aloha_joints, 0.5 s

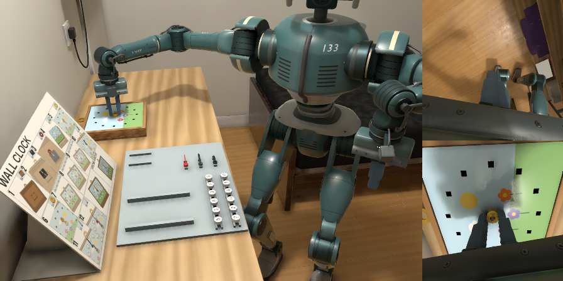R joints 114 106 -112 85 -96 90 113, 271 -652 54, 0 0 -100, -74 67 -1, 19. L joints 96 59 -86 111 97 -97 -132, 421 260 148, -1 0 -100, -8 -100 0, 0. Torso joints 321. Base. Camera 1197 288 690, -74 -43 -52, -48 87 -3
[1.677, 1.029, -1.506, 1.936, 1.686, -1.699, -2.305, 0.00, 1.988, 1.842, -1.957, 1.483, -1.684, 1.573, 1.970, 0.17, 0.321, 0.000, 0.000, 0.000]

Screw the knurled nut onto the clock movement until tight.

[1.681, 1.028, -1.504, 1.935, 1.690, -1.704, -2.305, 0.00, 1.974, 1.840, -1.942, 1.483, -1.679, 1.576, 2.909, 0.00, 0.319, 0.000, 0.000, 0.000]
